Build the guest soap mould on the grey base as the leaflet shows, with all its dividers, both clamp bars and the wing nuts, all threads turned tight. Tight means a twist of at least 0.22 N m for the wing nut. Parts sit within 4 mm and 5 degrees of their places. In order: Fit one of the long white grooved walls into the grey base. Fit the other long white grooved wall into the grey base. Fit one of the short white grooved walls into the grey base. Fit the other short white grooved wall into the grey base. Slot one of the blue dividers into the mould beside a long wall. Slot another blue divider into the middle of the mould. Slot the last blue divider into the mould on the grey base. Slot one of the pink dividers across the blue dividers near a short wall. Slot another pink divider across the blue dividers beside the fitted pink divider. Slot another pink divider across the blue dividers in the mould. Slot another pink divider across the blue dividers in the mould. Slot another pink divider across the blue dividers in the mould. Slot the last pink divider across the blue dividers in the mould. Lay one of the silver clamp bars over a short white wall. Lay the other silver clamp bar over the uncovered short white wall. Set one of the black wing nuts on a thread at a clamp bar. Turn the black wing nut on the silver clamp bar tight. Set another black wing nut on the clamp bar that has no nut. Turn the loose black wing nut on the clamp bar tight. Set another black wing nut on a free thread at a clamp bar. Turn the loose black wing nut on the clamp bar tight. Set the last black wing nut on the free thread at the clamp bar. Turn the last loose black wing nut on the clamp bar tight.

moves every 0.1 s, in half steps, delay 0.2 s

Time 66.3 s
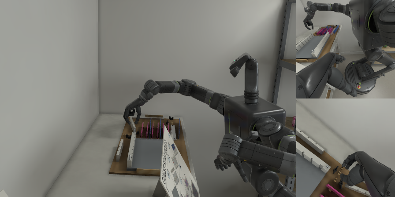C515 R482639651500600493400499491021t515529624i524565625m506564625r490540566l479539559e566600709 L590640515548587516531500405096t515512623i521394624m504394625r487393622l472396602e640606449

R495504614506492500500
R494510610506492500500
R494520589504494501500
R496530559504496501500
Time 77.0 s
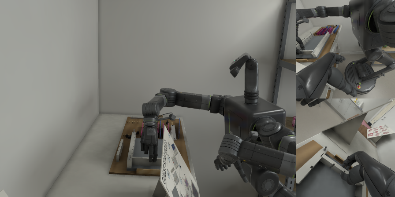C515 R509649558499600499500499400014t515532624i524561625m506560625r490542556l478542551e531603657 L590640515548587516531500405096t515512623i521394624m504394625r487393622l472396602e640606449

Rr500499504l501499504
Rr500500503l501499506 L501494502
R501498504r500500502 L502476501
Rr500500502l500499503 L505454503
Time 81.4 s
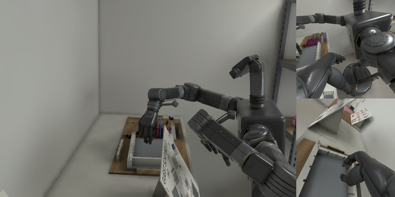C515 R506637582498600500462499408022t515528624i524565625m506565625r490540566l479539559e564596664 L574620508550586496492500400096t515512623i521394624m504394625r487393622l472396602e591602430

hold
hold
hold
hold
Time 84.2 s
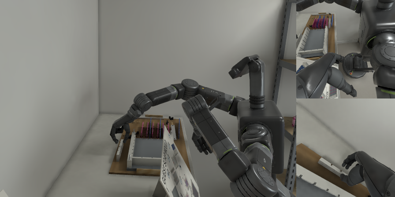C515 R470645595500600500400501502022t515528624i524565625m506565625r490540566l479539559e557589644 L567614505555581482513470405096t515512623i521394624m504394625r487393622l472396602e575607434

hold
hold
R503510503
R503522503
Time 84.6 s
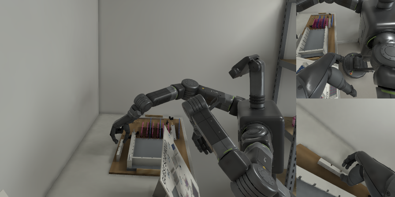C515 R470645595499600500400499503022t515528624i524565625m506565625r490540566l479539559e557589644 L567614505555581482513470405096t515512623i521394624m504394625r487393622l472396602e575607434

R503530503
R501526502500500500500
R501520502
R501512502t500502500i500497500m500497500
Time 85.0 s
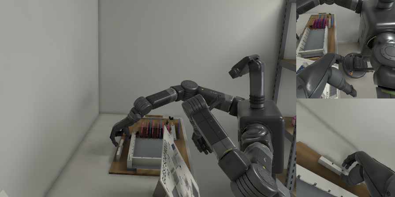C515 R470650595499600500400499503022t515528624i524565625m506565625r490540566l479539559e557591644 L567614506555581482513470405096t515512623i521394624m504394625r487393622l472396602e575607434

R503506500t500504500i500495500m500495500
Ri500495500m500495500
R504500502t500504500i500494500m500495500
Rt500503500i500495500m500495500
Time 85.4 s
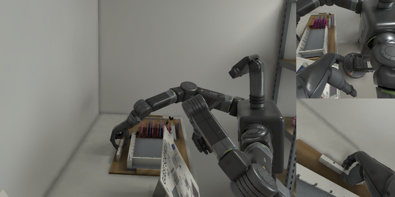C515 R470652595500600500400500503014t515532624i524561625m506561625r490540566l479539559e556593644 L567614506555581482513470405096t515512623i521394624m504394625r487393622l472396602e575607434

Rt500504500i500494500m500495500
Rt500501499i499498499m500499499
Rt501506498i499497498m500498498r500500499l500500499
Rt501511497i498496498m500496498r500500497l501500497
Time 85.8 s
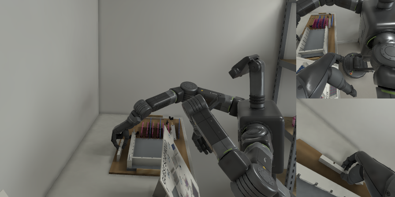C515 R470652595499600500400499503009t515533625i525557626m506557626r490540566l479539559e556593644 L567614505555581482513470405096t515512623i521394624m504394625r487393622l472396602e575606434

Rt502512496i499495498m500495498
R503486500r500500497l501501497
R503464500t501511497i499493498m499494497r500500497l501500498
R504440502500496500500l500500498
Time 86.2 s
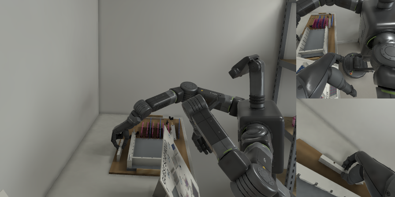C515 R470652595500600500400500503008t515535624i524557625m507557625r490540562l479539556e556592644 L567614506555581482513470405096t515512623i521394624m504394625r487393622l472396602e575607434

R504428505500488500500r500500497l500500498e509468505
R512434511500478500500
R521448519500468500500i499494498r500501497l500501498
R531464529500460500500 L501496502
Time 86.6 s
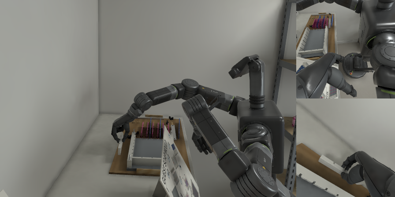C515 R470642596500600500400500498008t515534624i524557625m506557625r491540559l479540554e558589645 L567614505555581482513470405096t515512623i521394624m504394625r487393622l472396602e575607434

R535474533500458500500
R538482533500458500500r499501499l500501498
R540486532499460498500
R541488534499460498500
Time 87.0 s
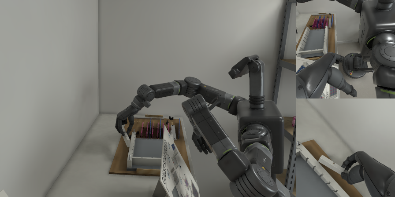C515 R476635601500600501404500472008t515534624i524557625m506557625r491541557l479541552e562587654 L567614506555581482513470405096t515512623i521394624m504394625r487393622l472396602e575607434

R541490536499460498500r500502499e525516546
R541492536500458500500e524516542
R539492535500458500500e523520538
R541496534500458500500e520522533
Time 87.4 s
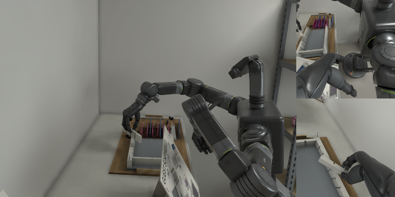C515 R485633608500600500417500444008t515534624i524557625m506557625r490543556l478541551e569591667 L567614505555581482513470405096t515512623i521394624m504394625r487393622l472396602e575607434

R539496535499460498500e520520530
R539496535499460498500
R539496535500460500500
R541496534500458500500
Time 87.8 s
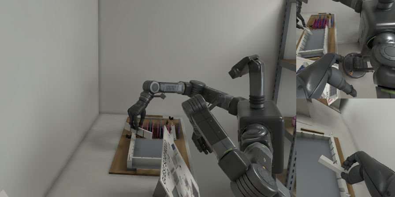C515 R492633613500600500433500426008t515534624i524557625m506557625r490543556l478541551e572594671 L567614505555581482513470405096t515512623i521394624m504394625r487393622l472396602e575607434

R542498535500458500500
R541498536500458500500
R539498535500460500500
R539500535502460499500
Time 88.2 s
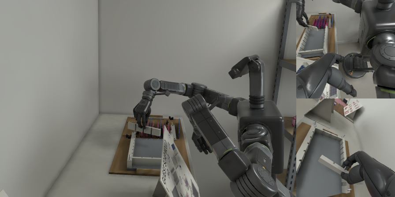C515 R499633620499600500457499410008t515534624i524557625m506557625r490543556l478541551e575598676 L567614505555581482513470405096t515512623i521394624m504394625r487393622l472396602e575607434

R539504535500460497500e510506510
R537510532500460497500
R532520526500464500500
R521520516500472500500
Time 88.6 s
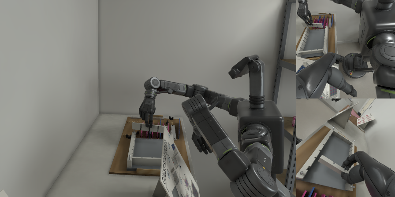C515 R507634626500600500483500401008t515534624i524557625m506557625r490543556l478541551e577601678 L567614505555581482513470405096t515512623i521394624m504394625r487393622l472396602e575607434

R512512508
hold
hold
hold
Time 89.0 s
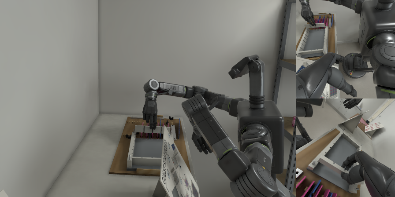C515 R510637629500600500499500400008t515534624i524557625m506557625r490543556l478541551e578603679 L567614506555581482513470405096t515512623i521394624m504394625r487393622l472396602e575607434

R500506500502502499500
R500512500503502497500
R502512499502502496500m500495498
hold
hold
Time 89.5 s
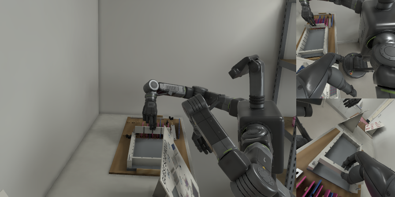C515 R510639629501600501498501400008t515534624i524557625m506557625r490543556l478541551e577604679 L567614506555581482513470405096t515512623i521394624m504394625r487393622l472396602e575607434

hold
hold
hold
R501498502500502503500
hold
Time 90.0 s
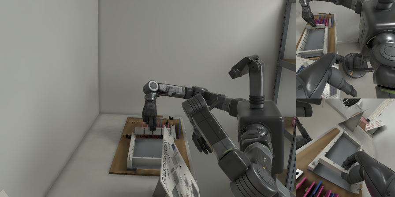C515 R510639629502600501497501400008t515534624i524557626m506557625r490543556l478541551e577604678 L567614505555581482513470405096t515512623i521394624m504394625r487393622l472396602e575607434

R501502502498502504500
R503506500
R503510500
R503506500
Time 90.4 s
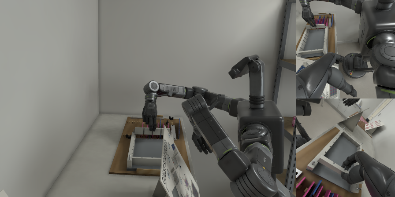C515 R510640629500600500496500400008t515534624i524557626m506557625r490543556l478541551e578604679 L567614505555581482513470405096t515512623i521394624m504394625r487393622l472396602e575607434

hold
hold
R503508503
R503520503
R503526500
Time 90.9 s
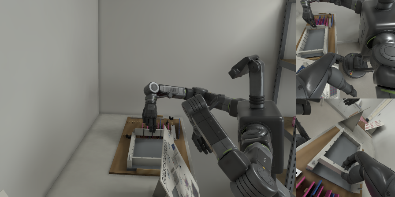C515 R510641629500600500496500400008t515534624i524557626m506557625r490543556l478541551e578605679 L567614506555581482513470405096t515512623i521394624m504394625r487393622l472396602e575607434

R503524500
R503520500
R501518502e500502500
R501512502
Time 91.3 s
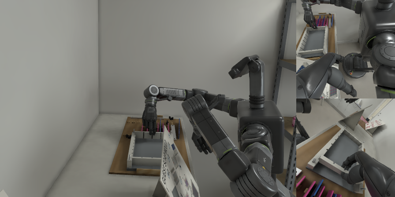C515 R510647629500600500496500400008t515534624i524557626m506557625r490543556l478541551e578608680 L567614506555581482513470405096t515512623i521394624m504394625r487393622l472396602e575607434

R503508500
R503504500
hold
hold
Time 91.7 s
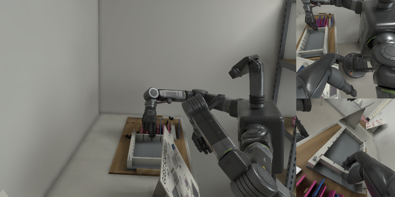C515 R510649629500600500496500400008t515534624i524557626m506557625r490543556l478541551e579608680 L567614505555581482513470405096t515512623i521394624m504394625r487393622l472396602e575607434

Rt501506498i499497499m500497499
R503498500t500501500i500500501m500499500
Rt500499500i500501500m500501500
Rt500499500i500502500m500502500
Rt500498500i500503500m500503500
Rt500497500i500503500m500503500
Rt500495500i500506500m500506500r500498504l500500502
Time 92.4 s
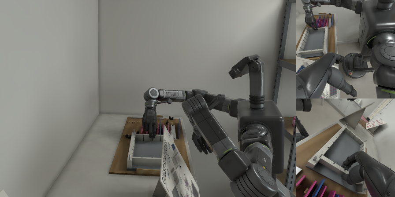C515 R510649629500600500496500400012t514532624i524559626m506559626r490543556l478541551e579608680 L567614505555581482513470405096t515512623i521394624m504394625r487393622l472396602e575607434

Rt501497500i500505499r500499503l500499503
Rr500498507l501498506
Rl500499503
R501484502500502500500t500502500i499500500m500499500r500499506l501499505
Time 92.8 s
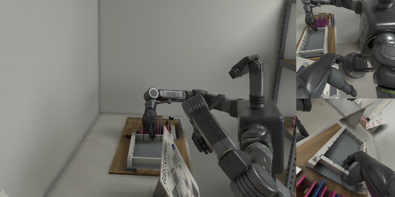C515 R510649629500600500496500400022t515528624i524565625m506565626r490541560l478540554e579608680 L567614505555581482513470405096t515512623i521394624m504394625r487393622l472396602e575607434

R503458503500504500500t501512497i499495499m500494498r500500502l500500503
R509444511500512500500t500502500i500499500m500497500r500500502l500499503
R520452525500526500500t500504499i500499500m500498499l500500501
R532470539500536500500t501515495i499493498m499492497r500500499l501500499
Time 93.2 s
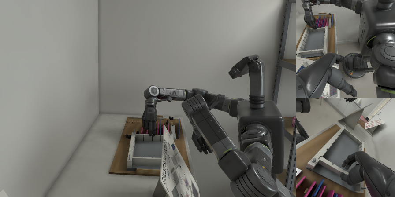C515 R510645629500600500494500400013t515534623i523562625m506562625r490540565l479539559e579607680 L567614506555581482513470405096t515512623i521394624m504394625r487393622l472396602e575607434

R537482547500540500500t500498500i500499500m499500500r500500501l501500500
R538490549500540500500t501508498i499495499m500495499r500500499l500500499e570490546
R538494549500540500500t499491503i501503501m501504502r500500501l500500501e571490542
R538496549500540500500t500502500i500499500m500498500r500500499l500501500e573492538
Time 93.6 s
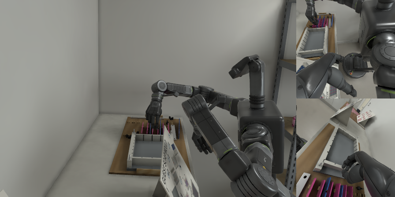C515 R516639636500600501471501404005t516539622i523559624m506558624r490540566l479539559e588604687 L567614506555581482513470405096t515512623i521394624m504394625r487393622l472396602e575607434

R538496549500540500500t499493502i501502501m500503501r500500501l500500501
R538498549500540500500m500502501
R538498549500540500500
R538498549500540500500
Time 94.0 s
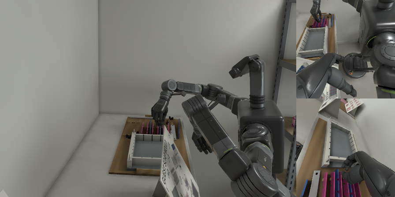C515 R523639645501600500446501416008t515536623i524560625m506559624r490540566l479539559e603603694 L567613506555581482513470405096t515512623i521394624m504394625r487393622l472396602e575606433

R538498549500540500500
R537498547500540500500
R538498549500540500500
R538498549500540500500
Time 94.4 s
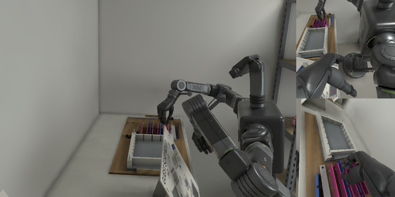C515 R532639656501600500423501437012t515534624i524560625m506561625r490540566l478539560e620604699 L567614506555581482513470405096t515512623i521394624m504394625r487393622l472396602e575606433

R538498549500540500500
R537500547500538500500
R535500549500540500500
R535500549502540499500
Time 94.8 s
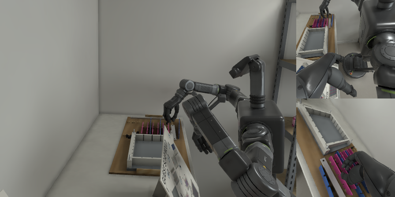C515 R539639664500600500410500457012t515533624i524560625m506561625r490540566l478539560e630604700 L567613506555581482513470405096t515512623i521394624m504394625r487393622l472396602e575606433

R537502547502540499500
R537506547502540499500
R535510546500540500500
R530518543500536500500
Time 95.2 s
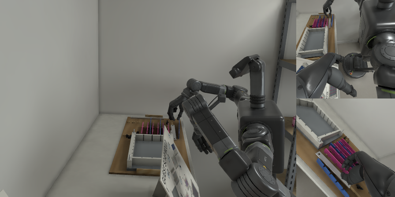C515 R546639674500600500401500483012t515533624i524560625m506561625r490540566l478539560e642606700 L567613506555581482513470405096t515512623i521394624m504394625r487393622l472396602e575606433

R524528532500532500500
R514528520502524499500
R506516508
hold
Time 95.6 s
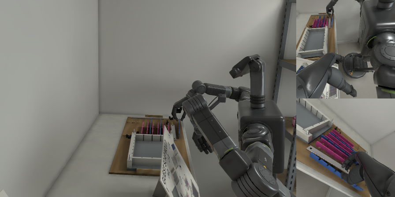C515 R552643681500600500400500507012t515533624i524560625m506561625r490540566l478539560e651607698 L567613506555581482513470405096t515512623i521394624m504394625r487393622l472396602e575606433

R499500498500500500500
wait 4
R499500498
hold
hold
R496512498
R496526498
